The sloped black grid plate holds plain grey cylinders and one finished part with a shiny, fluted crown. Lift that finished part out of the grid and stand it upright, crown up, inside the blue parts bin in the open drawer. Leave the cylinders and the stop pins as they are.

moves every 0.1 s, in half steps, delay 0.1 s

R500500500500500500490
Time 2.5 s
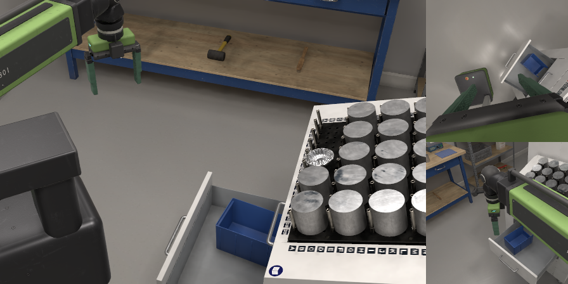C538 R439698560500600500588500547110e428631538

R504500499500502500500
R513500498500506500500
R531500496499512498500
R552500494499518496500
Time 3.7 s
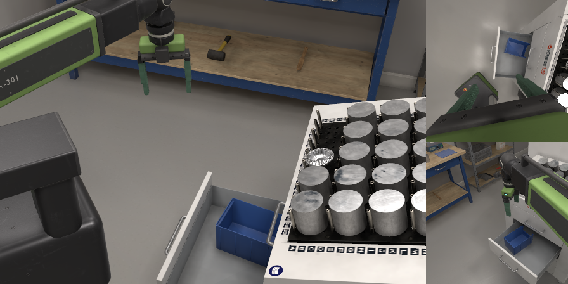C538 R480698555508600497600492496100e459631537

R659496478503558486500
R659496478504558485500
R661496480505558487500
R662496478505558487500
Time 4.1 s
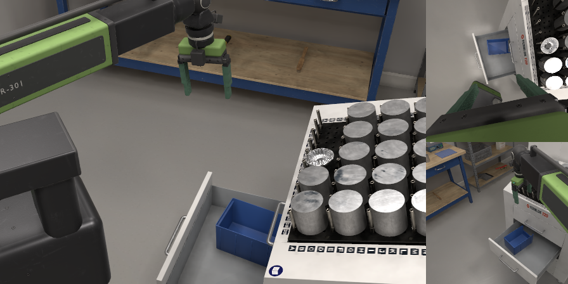C538 R507698551514599496591486462100e480631536

R661496480507558485500
R659494478507558485500
R659494478509558484500
R659494478509558484500
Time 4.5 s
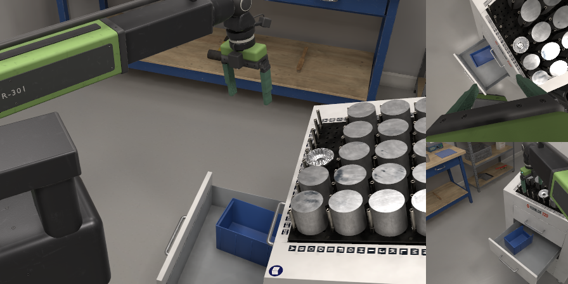C538 R535697547519598494572482433100e502631536

R656494480509556484500
R652494481509554484500
R641494483510550486500
R630494484510546486500
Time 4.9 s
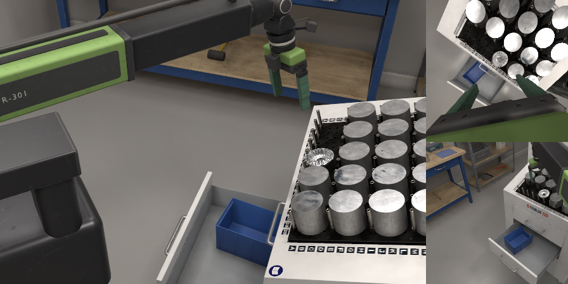C538 R558696544524597492548481414100e519631535

R614494485510538486500
R594494489509532489500
R570496493506524491500
R548496496504518495500
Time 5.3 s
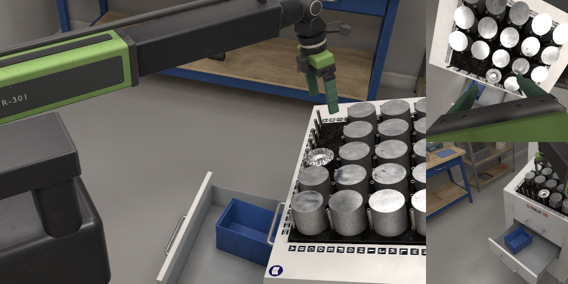C538 R578695541528596491525484404100e538631534

R528498498502510496500
R513498498
hold
hold
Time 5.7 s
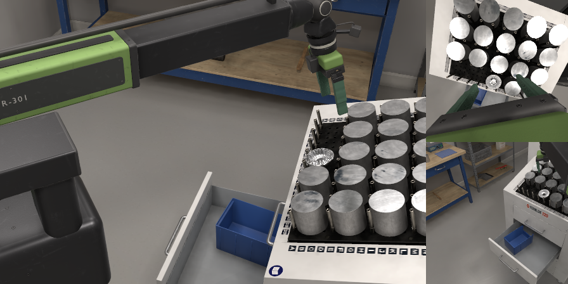C538 R582695541529595491520485403100e540631534

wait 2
R500508500e500508500
R500520500e500522500
R500538500e500536500
R500552500e503548501
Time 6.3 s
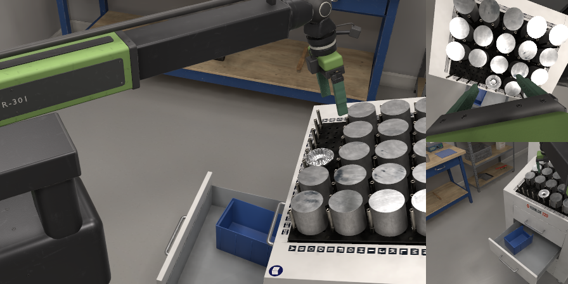C538 R582697540529595491520485403100e540634534

R500566500e507556500
R500570500e509556499
R500570500e507556500
R498568501e503556501
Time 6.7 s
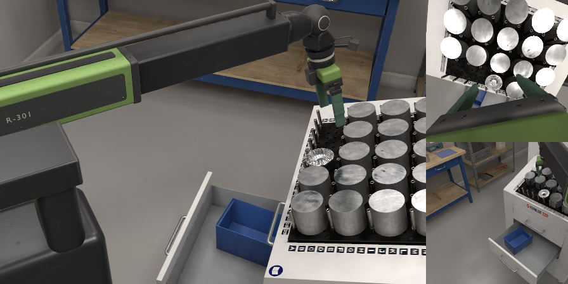C538 R582706540529595491520485403100e541642533

R498568501e503556501
R498568501e501556502
R501566502e501556502
R501566502e501556502
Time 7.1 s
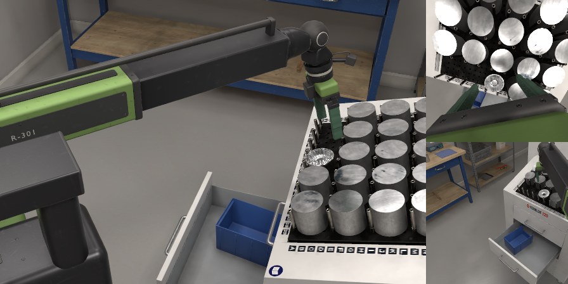C538 R582717540528596492521485403100e541654533

R500566500e500556500
R500564500e498556501
R500554500e494556502
R500540500e494542502
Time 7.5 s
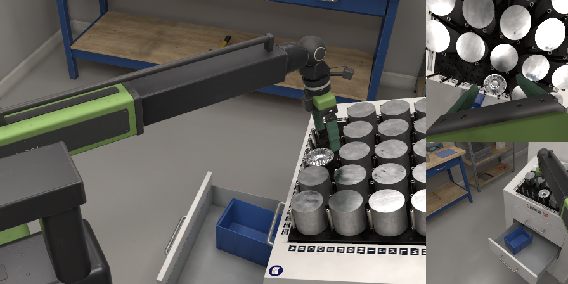C538 R582727540528595491521485403100e541664534

hold
hold
hold
R497498502
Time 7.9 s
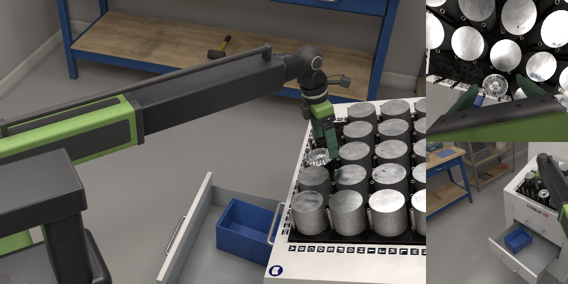C538 R582731540529595491520485403100e540667534

R495500503
R492500503
R492500503
hold
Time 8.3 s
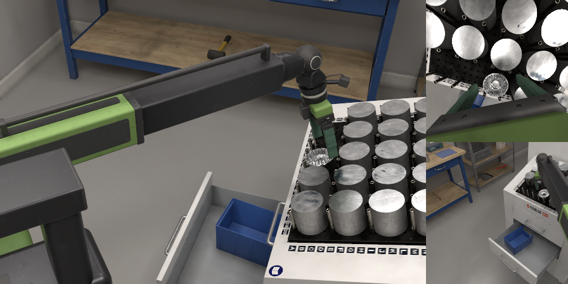C538 R581731541529595491520485403100e539667534

hold
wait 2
R500504500
R500518500e500518500
R500536500e500536500
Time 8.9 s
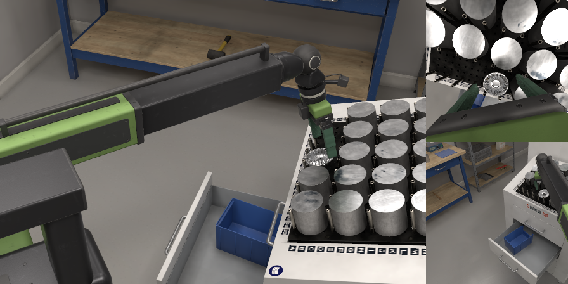C538 R580731541529595491520485403100e539668534

R500552500e503548501
R500560500e503556501
R500560500e500556500
R500548500e498550501
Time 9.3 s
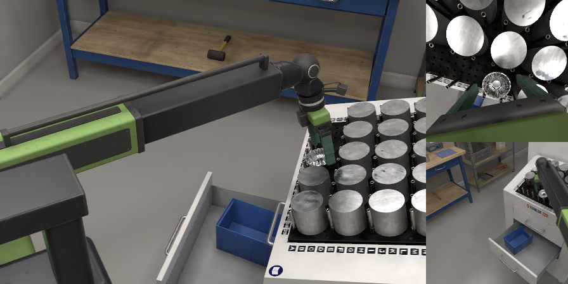C538 R580739541529595491520485403100e539677534

R498530501e498530501
hold
hold
hold
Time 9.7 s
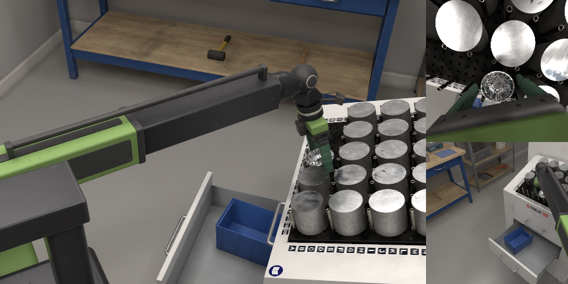C538 R580744541530595491520485403100e539681534

R500500500500500500460
R500500500500500500460
R500500500500500500460
R500500500500500500460
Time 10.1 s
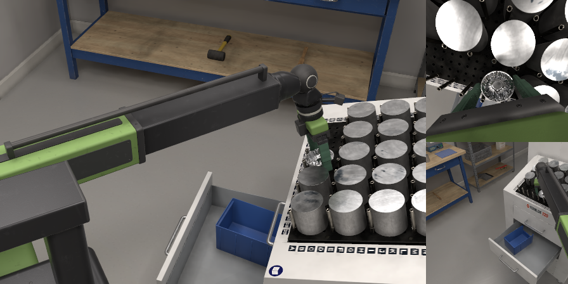C538 R580744541529595491520485403079e539681534

R500500500500500500490
R500500500500500500490
R500500500500500500490
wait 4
R500496500
R500486500e499486503
R500468500e499470503
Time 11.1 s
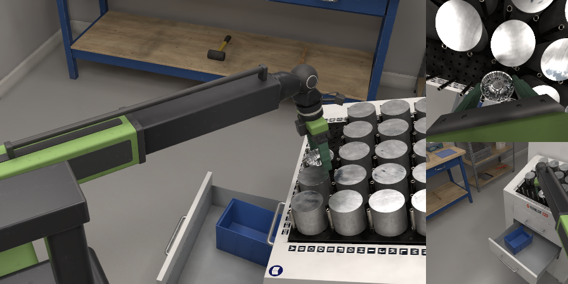C538 R580744541529595491520485403079e539681534

R500450500e497456502
R500432500e491446504
R500428500e491444504
R498428501e491444504
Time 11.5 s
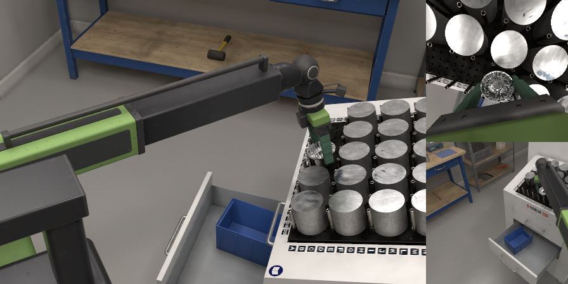C538 R580736541530595491520484403079e539674534

R498430501e495444503
R498430501e497444502
R500436500e503444501
R500450500e507450500
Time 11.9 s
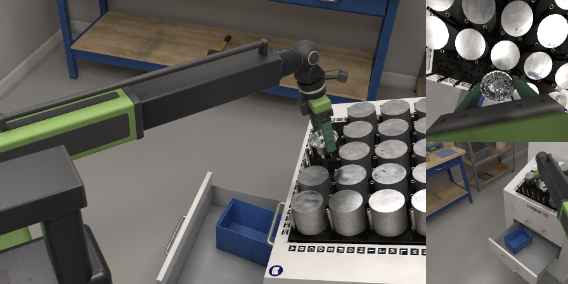C538 R580725541531595491520484403079e538661534

R500468500
hold
hold
hold
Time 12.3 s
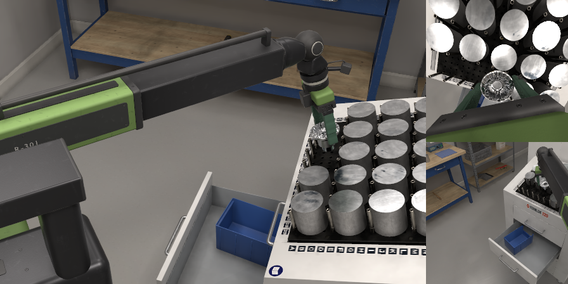C538 R580721541529595491520485403079e539657534

R488502508
R475502520501498504500
R452506540501494509500
R434506555500492514500
R417508569501490516500
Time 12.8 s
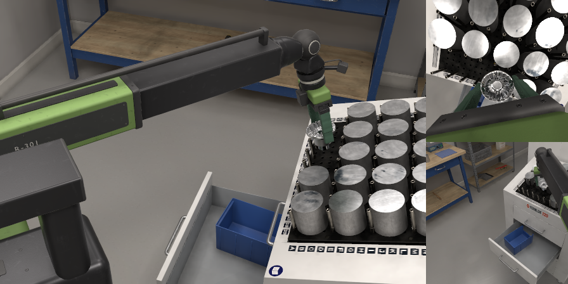C538 R575722545526596492523486404079e536657538

R408508578502488518500
R400510583504486519500
R400508583504486519500
R398508585504486519500
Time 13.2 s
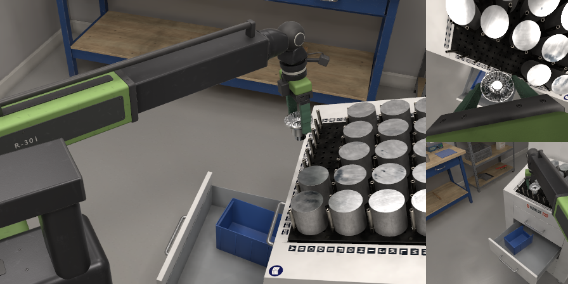C538 R562723556518598494530489405079e529657546

R400504583504488519500
R405504580504488519500
R413502574505490518500
R432500556505492514500
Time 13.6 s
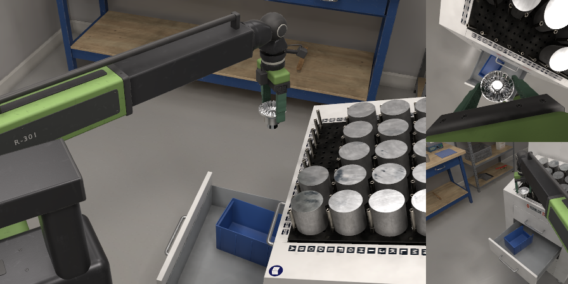C538 R545724571508600497538495408079e521657557

R452500540502494511500
R473498521502496506500
R488500511
hold
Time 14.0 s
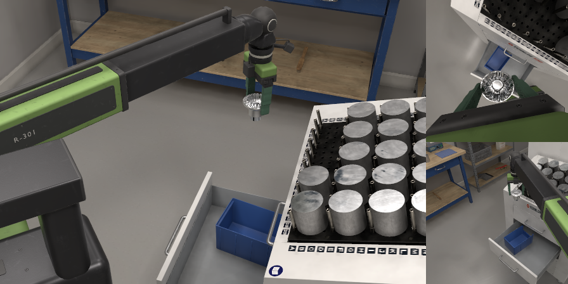C538 R536724579501600500542499409079e516657563

R498500501
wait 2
R500500500
R500504500e500508500
R500512500e500514500
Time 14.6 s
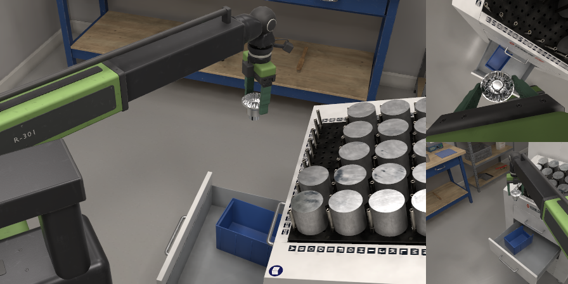C538 R535724579500600500542500409079e516657563

R500522500e500524500
R500530500e500532500
R500538500e500540500
R500546500e500546500
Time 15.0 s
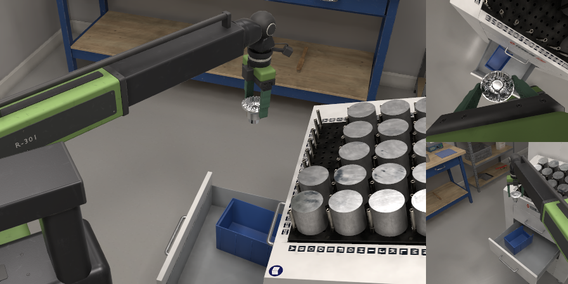C538 R535729579500600500542500409079e516662563

R500554500e500552500
R500560500e500556500
R497566499e500556500
R497568499e500556500
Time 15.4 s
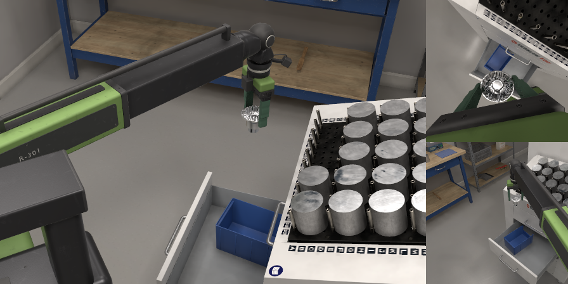C538 R535739579500600500542500409079e516671563

R498568501e500556500
R500566500e501556502
R500568500e501556502
R500566500e500556500
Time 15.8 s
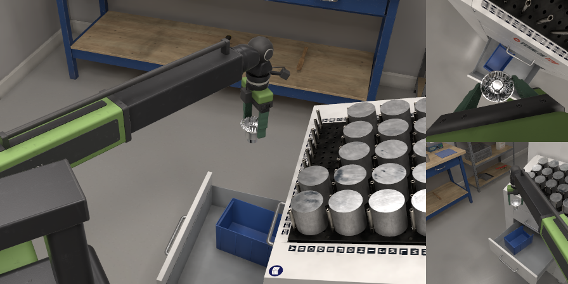C538 R535747579500600500542500409079e516679563

R500568500e500556500
R500568500e500556500
R500568500e500556500
R500568500e500556500
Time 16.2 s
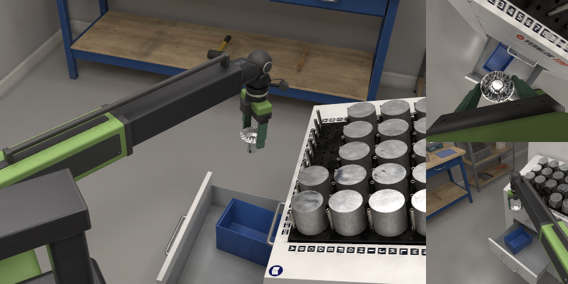C538 R535759579500600500542500409079e516691563

R500570500e500556500
R500566500e500556500
R500568500e500556500
R500568500e500556500
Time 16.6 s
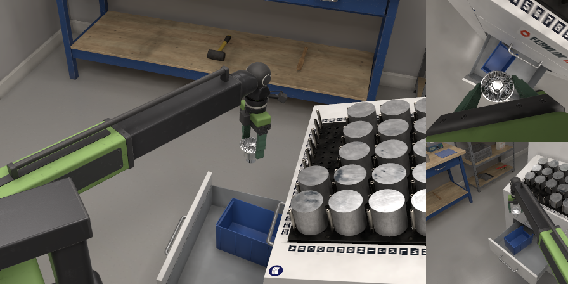C538 R535769579500600500542500409079e516701563

R498568501e500556500
R497570499e500556500
R497566499e500556500
R500566500e500556500
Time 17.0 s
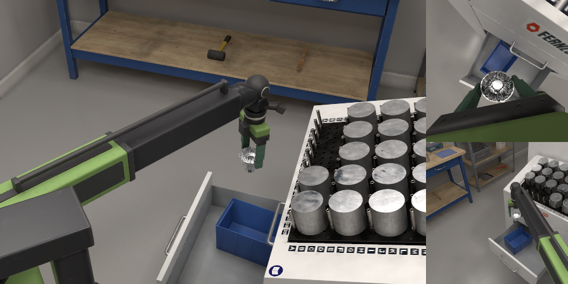C538 R535779579500600500542500409079e516711563

R500568500e501556502
R500568500e501556502
R500566500e500556500
R500570500e500556500
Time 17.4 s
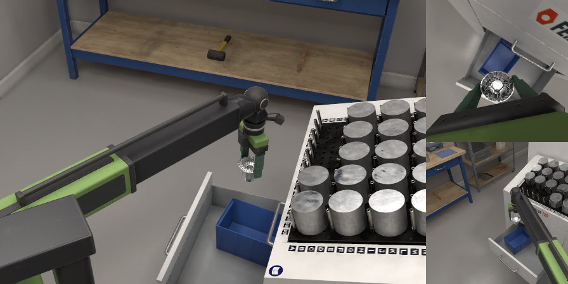C538 R535787579500600500542500409079e516719563

R500568500e500556500
R500566500e500556500
R500566500e500556500
R500566500e500556500
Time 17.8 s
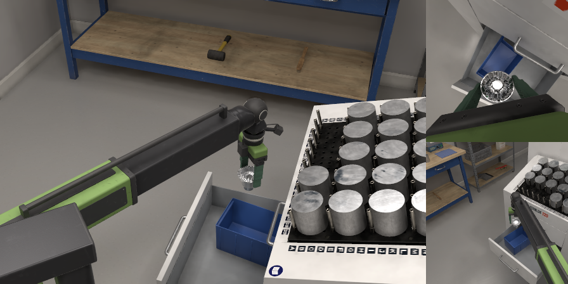C538 R535797579500600500542500409079e516729563

R500568500e500556500
R500568500e500556500
R500568500e500556500
R500566500e500556500
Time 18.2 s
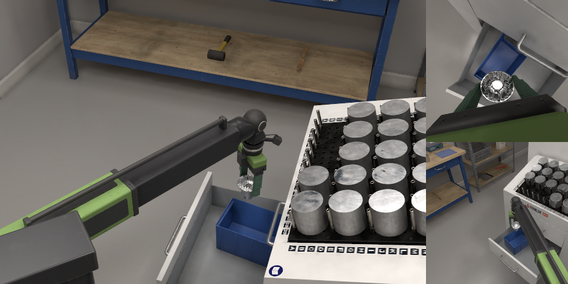C538 R535807579500600500542500409079e516739563

R500566500e500556500
R498564501e500556500
R498558501e500556500
R498548501e500552500
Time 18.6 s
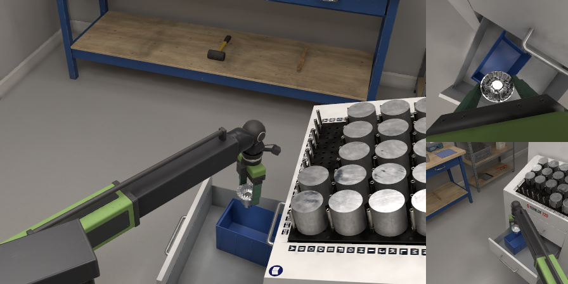C538 R535817579500600500542500409079e516749563

R500538500e500540500
R499526498e500528500
R499516498e500518500
Re500510500
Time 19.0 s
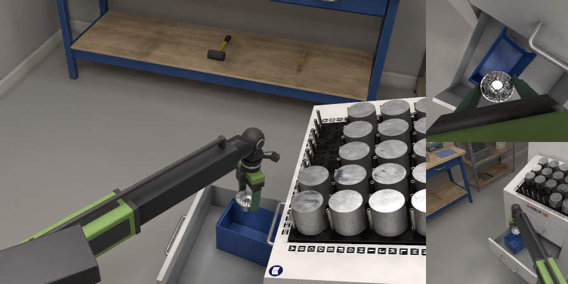C538 R535824579500600500542500409079e516757563

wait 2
R500500500
R500506500e501510502
R500518500e501522502
R500534500e501536502
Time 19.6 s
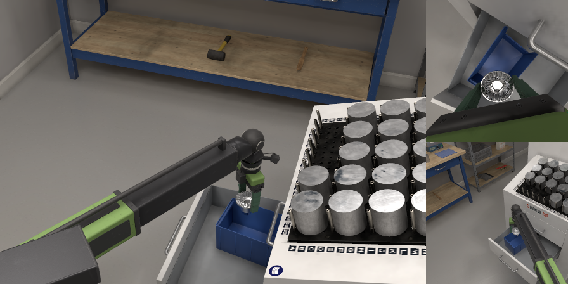C538 R535825579500600500542500409079e516758563

R500550500e501546502
R500562500e501554502
R500568500e501556502
R500568500e501556502
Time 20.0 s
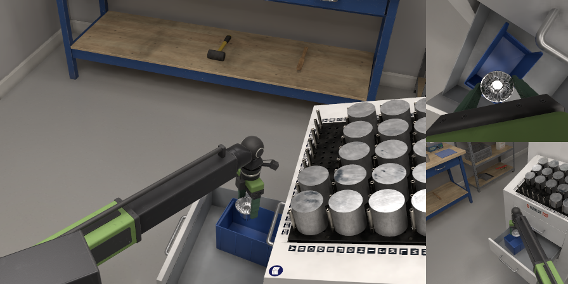C538 R535834579500600500542500409079e516767563

R500566500e501556502
R500568500e500556500
R500566500e500556500
R500568500e500556500
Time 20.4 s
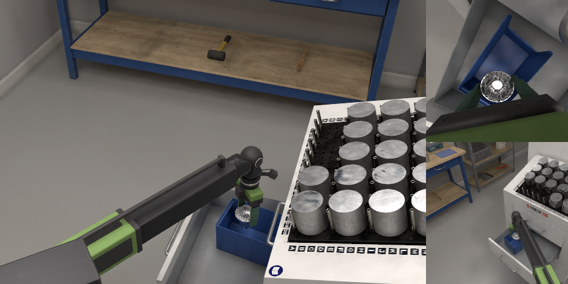C538 R535844579500600500542500409079e516777563

R500568500e500556500
R500568500e500556500
R500568500e500556500
R498566501e500556500
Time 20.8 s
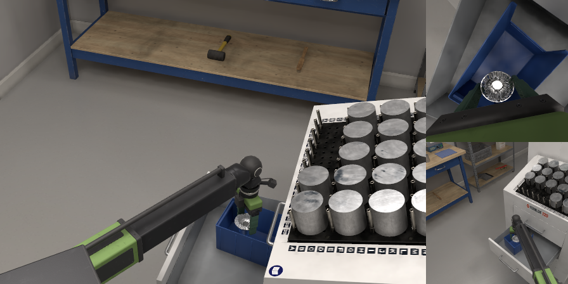C538 R535854579500600500542500409079e516787563

R498564501e500556500
R498558501e500556500
R500544500e500546500
R500526500e500528500
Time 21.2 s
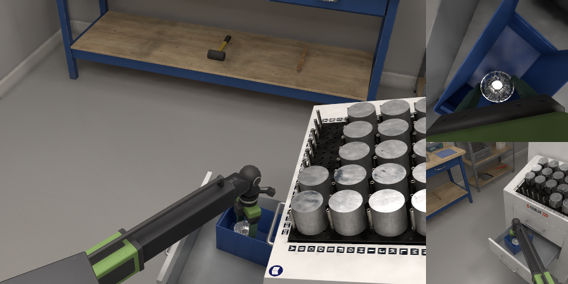C538 R535863579500600500542500409079e516795563

hold
hold
hold
R500504500500500500531
hold
